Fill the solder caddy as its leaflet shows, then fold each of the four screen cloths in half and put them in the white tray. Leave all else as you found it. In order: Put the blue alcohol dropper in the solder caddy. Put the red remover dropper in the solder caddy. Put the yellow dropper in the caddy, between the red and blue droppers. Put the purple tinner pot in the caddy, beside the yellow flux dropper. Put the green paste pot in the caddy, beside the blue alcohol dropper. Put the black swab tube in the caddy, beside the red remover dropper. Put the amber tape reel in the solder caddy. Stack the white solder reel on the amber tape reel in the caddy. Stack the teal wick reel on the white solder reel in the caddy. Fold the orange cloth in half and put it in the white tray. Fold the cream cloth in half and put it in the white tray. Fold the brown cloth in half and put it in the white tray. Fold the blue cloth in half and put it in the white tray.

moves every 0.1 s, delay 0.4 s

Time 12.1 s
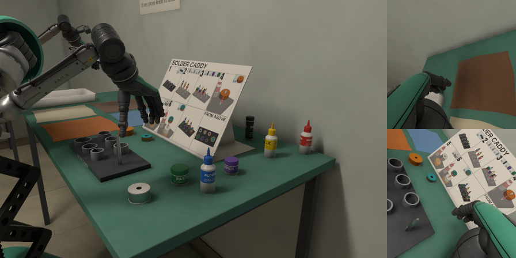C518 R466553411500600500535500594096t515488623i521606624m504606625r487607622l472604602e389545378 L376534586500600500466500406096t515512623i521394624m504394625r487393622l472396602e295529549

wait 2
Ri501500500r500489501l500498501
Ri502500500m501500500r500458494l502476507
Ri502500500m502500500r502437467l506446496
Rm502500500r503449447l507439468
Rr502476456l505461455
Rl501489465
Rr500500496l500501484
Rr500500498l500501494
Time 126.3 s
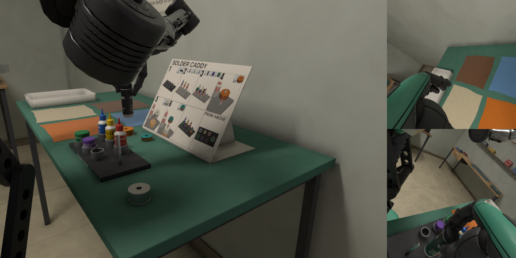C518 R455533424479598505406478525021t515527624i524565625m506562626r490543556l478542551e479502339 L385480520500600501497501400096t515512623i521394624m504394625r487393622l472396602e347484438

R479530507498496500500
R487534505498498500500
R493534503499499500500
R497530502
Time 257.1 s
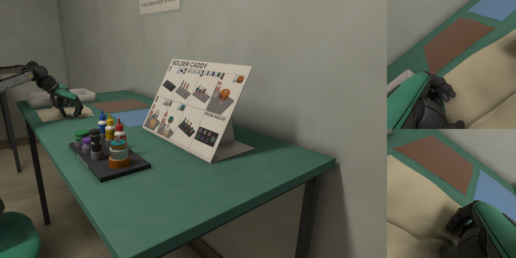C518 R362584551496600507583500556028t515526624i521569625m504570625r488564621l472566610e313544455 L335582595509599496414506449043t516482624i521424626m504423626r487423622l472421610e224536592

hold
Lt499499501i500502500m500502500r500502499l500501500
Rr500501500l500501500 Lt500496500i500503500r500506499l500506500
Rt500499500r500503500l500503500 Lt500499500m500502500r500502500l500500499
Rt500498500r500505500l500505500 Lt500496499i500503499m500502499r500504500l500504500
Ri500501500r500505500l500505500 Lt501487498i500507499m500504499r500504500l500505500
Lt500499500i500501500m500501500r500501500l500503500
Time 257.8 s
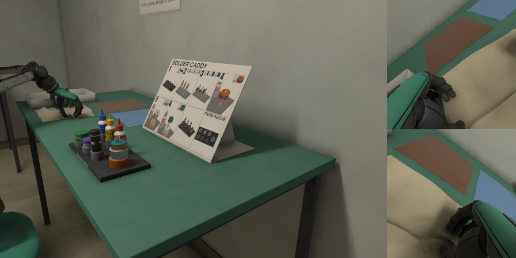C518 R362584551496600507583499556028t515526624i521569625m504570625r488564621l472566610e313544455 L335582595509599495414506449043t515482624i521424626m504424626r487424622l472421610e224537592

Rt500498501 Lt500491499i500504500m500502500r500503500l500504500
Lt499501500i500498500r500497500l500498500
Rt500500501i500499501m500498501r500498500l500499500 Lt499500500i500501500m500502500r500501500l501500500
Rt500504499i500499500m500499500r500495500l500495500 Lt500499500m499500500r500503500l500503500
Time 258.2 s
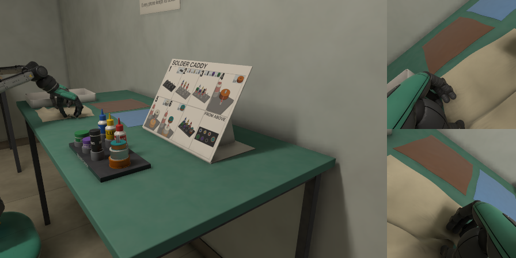C518 R362584551496600507583499556029t515525624i521569625m504570625r488569621l472571610e313544455 L335583594509599495414505449033t516477624i521430625m504428625r487430621l472428609e224537592

Rt501512497i500495499m500497499r500495500 Lt500491499i500505500m500502500r500505500l500505500
Rt501517495i500492498m500495498r500495500l500495500 Lt500501500i500499500m500499500r501500500l500501500
Rt501510498i500495499m500496499 Lt500491498i500504499m500503499r500503500l500503500
Rt500502500i500499500 Lt500500501i500498500m500501500r500497500l500497500
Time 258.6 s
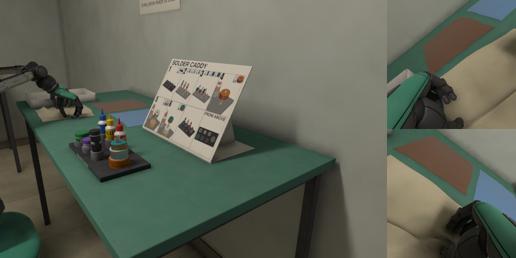C518 R362584551496600507583499556029t515525625i521569625m504570626r488569621l472571610e313544455 L335583594509599495414506449033t515477624i521430625m504429625r487430621l473427609e224537592

Rm500498500r500499500l500498499 Li500501501r499500500l500499500
Ri499500500r500498500 Lt500500501i500499501m500499501r500502500l500501500
Rt500498501 Lt500490498i500506499m500503500r500505500l500505500
Rt500497501i500500501m500499500l500499500 Lt500499500i500502500m500501500r500501500l500501500
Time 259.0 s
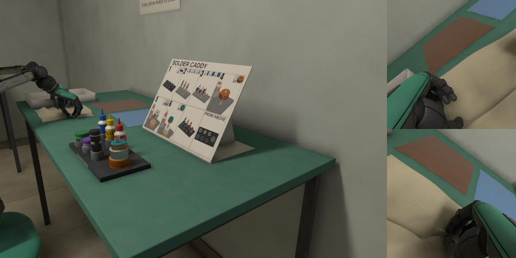C518 R362585551496600507583500556011t516539621i521563624m504567624r488563621l472566610e312544455 L335583595509599495414505449027t515474624i521433625m504431625r488433622l472432609e224537592

Rt500498501 Lt500491498i500505499m500502499r500503500l500503500
Rt500503499i500498500m500497500r500499500 Lt499500500i500500501m500501500r500499500l501500500
Rl500499500 Lt500498500i500501500r500502500l500503500
Rt500501500r500499500 Lt501489497i500506498m500503499r500503500l500503500
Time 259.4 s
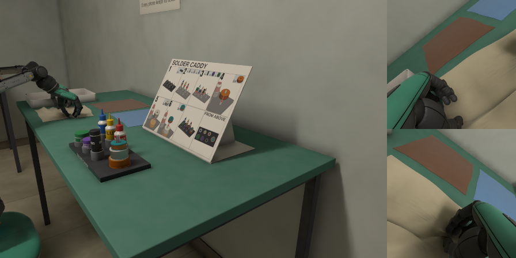C518 R362585551496600507583499556012t516537622i520563624m504566624r488561621l472564609e312544455 L335583594509599495414505449024t515473624i521435625m504432625r487435622l472433609e224537592

Rt500498501i500501500l500499500 Lt500500501i500499500m500503501r500499500l500499500
Rt500496501m500499500r500499500 Lt500495499i500503499m500501500r500503500l500503500
Rt500497501l501499500 Lt500491497i499506498m500503499r500503500
Rt500497501i500501501 Lt501489497i499508498r500505500l500504500
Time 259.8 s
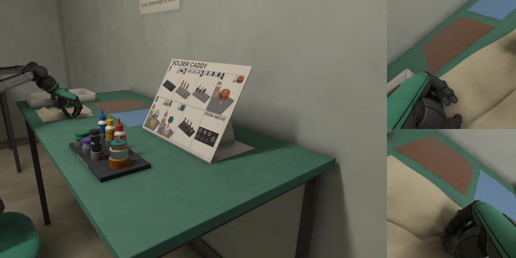C518 R362585551496600507583499556009t516538622i520561624m504564625r488560621l472563609e313544455 L335583595509599496414506449019t516470624i521438625m504433625r487437622l472435609e224537592

Lt500495499i500504500m500502500
Rt500498501 Lt499512503i501491502m500499501r500495500l500495500
Rr500499500l500499500 Lm500499502
Rt500501500
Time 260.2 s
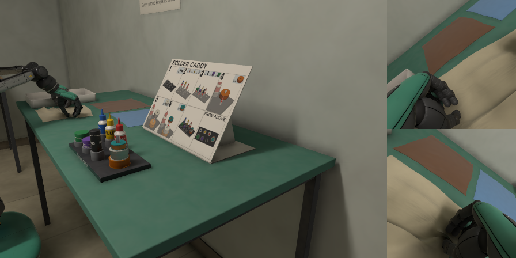C518 R362585551496600507583499556014t515535623i521563625m504564625r488560621l473562609e313544455 L335583595509599496414506449004t516459621i520444623m504436624r487440622l472438609e224537592

Rt500505499i500497499m500498500 L500499500i500498501m500498502
Rt501510497i500494498m500496499 L500498500t500506501i500498500m500495501r500497500l500497500
Rt502519493i500490496m500493498 L500496500t500512501i500492500m500489500r500492500l500492500
Rt503525488i500486495m500491497r500499500l500499500 L500494500t500514500i500487500m500483499r500487500l500487500
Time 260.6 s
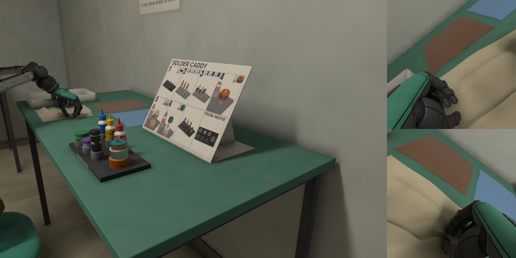C518 R362585551496600507583499556015t515534624i520563625m504564625r488559621l473561609e313544455 L335583595509599496414506449017t515468623i521436625m504437625r487436622l472434609e224537592

Rt503522488i500488495m500492497 L501494500t500516500i500483500m500485499r500485500l501487500
Ri499487495m500492497 L501495500t500516500i500483500m500485500r500483500l501486500
Rt503521489r500499500l500499500 L502496500t500517500i500483500m500485500r500484500l501486498
Rt503521489i499486495m500492497 L502496501t500516500i500485500m500485500r500484500l500487496
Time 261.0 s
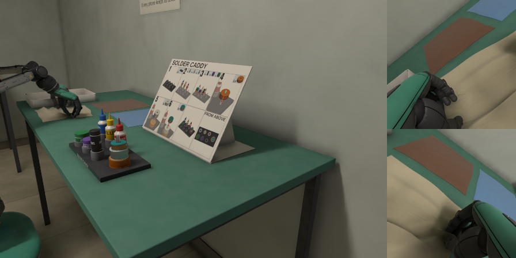C518 R362585551496600507583499556000t516544621i521558623m504561624r488559621l473560609e313544455 L335581595509599496414506449037t515479624i521428625m504426626r487428622l472426610e224536592

Rt503522489r500498500l500499500 L502498501499500501500l500490496
Rm501491497l500499500 L502499501l499493497
Rt503522488i499485494l500498500 L502499501
Rt503523488i499484494r500499500 L502499500
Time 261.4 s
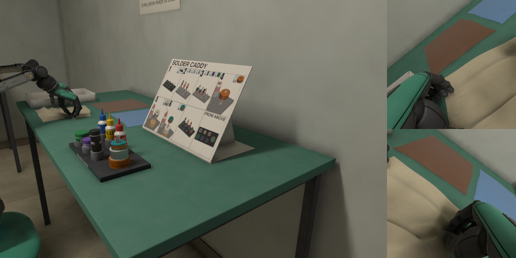C518 R362585551496600507583500556000t516545621i520558624m504560624r488557621l473559609e313544455 L336580595509599496414506449073t515497625i521409625m504409626r487409622l473409609e224536593

Rm500491497 L502500500
L503500501
Ri500483493m500490496r500499500l500499500 L503500501500500501500
Rt503524487
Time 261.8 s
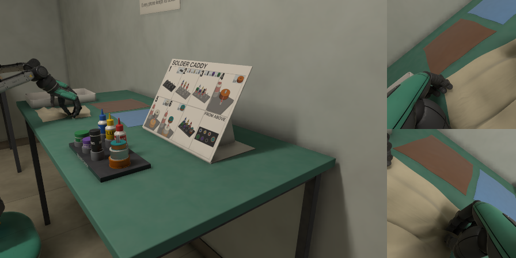C518 R362585551496600507583500556000t516545621i520558624m504560624r488556621l473557609e313544455 L336579595508600495414505449088t515505624i521402625m504402625r487402622l472402606e226536593

L502501500
L502501500499500500500
L501501500
L501502501
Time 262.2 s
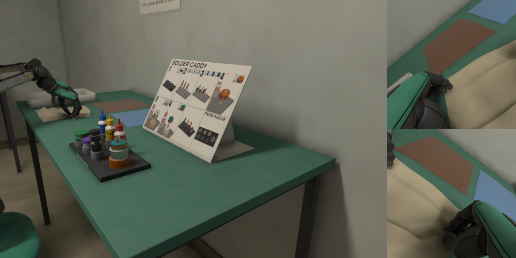C518 R362585551496600507583499556000t516545621i519558624m503560625r488555621l472556609e313544455 L337579596508600495414504449088t515505624i521402625m504402625r487402622l472402606e227536593

hold
L500502500
L500503500
L500504500
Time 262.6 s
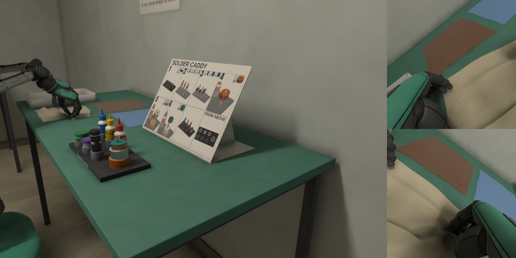C518 R362585551496600507583499556000t516545621i519558624m503560625r488555621l472556609e313544455 L338580596507600494414503449088t515505624i521402625m504402625r487402622l472402606e228536593

hold
L500502500
L500502500
L500502499
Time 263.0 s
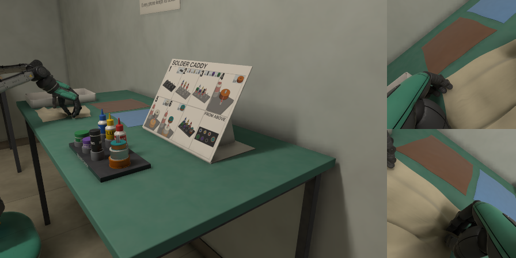C518 R362585551496600507583499556000t516545621i519558624m503560625r488555621l472556609e313544455 L338581596507600494414503449088t515505624i521402625m504402625r487402622l472402606e228536592

L500502500
hold
L500501500
hold
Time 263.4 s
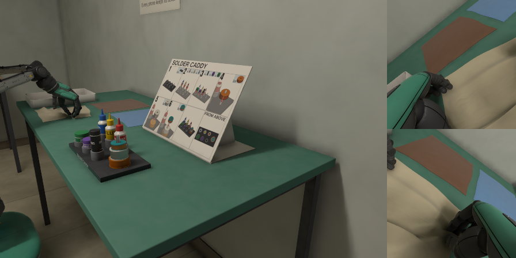C518 R362585551496600507583499556000t516545621i519558624m503560625r488555621l472556609e313544455 L338582596507600494414503449088t515505624i521402625m504402625r487402622l472402606e228536592

hold
Lt500498500i500501500m500501500r500504500l500503501
Lt500491501i499505501m500502500r500506500l500505502
Lt500498500i500501500m500501500r500502500l500501501
L500501500t500490501i500505500m500503500r500503500l500501500
Lt500483501i500508500m500505500r500503500
Ll500502501
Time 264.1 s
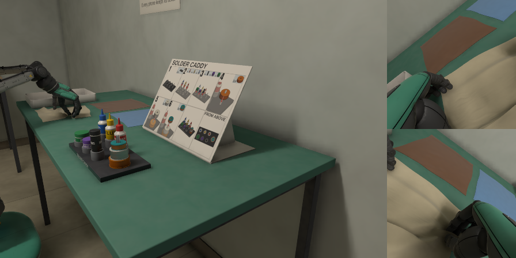C518 R362585551496600507583499556000t516545621i519558624m503560625r488555621l472556609e313544455 L338583596507600494414503449088t515505624i521403625m504402625r487402622l472403606e228536592

Lt501479500i500508500m500506500r500504500l500502501
Lt501486500m500505500r500504500l500504501
Lt501488499i500504500m500505500r500505500l500505501
Lt500492499i500503500m500505500r500506500l500506501
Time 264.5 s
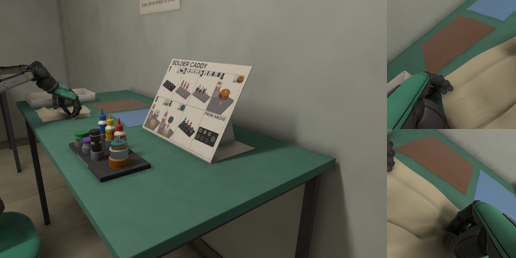C518 R362584551496600507583499556000t516545621i519558624m503560625r488555621l472556609e313544455 L338583596507600494414503449079t515500625i521409626m504405625r487408622l473407608e228536592

Lt500494499i500501500l500503500
Lt500499500i500498500m500501500r500501500l500499500
Lt500505500i500495500m500499500r500496500l500498500
Lt499506500i500494500m500498500r500495500l500497500
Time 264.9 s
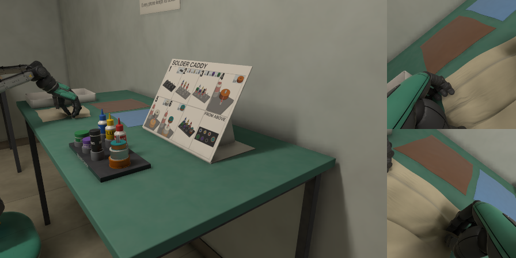C518 R362585551496600507583499556000t516545621i519558624m503559625r488555621l472556609e313544455 L338582595507600493414503449060t515489625i521417626m504412625r487413622l473412609e228536592

Lt499507500
Lt499507500
Lt499507500l500498500
Lt499507499
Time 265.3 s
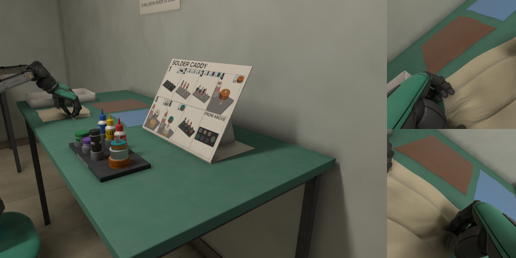C518 R362585551496600507583499556000t516545621i519558624m503559625r488555621l472556609e313544455 L338583596507600494414503449059t516489625i521416626m504414625r487415622l472413609e228536592

Lt500502500i500499500r500502500l500502500
Lt500493500i500502500m500502500r500505500l500504500
Lt501483499i500507500m500505500l500503500
Lt501474497i500512500m500507500l499500499
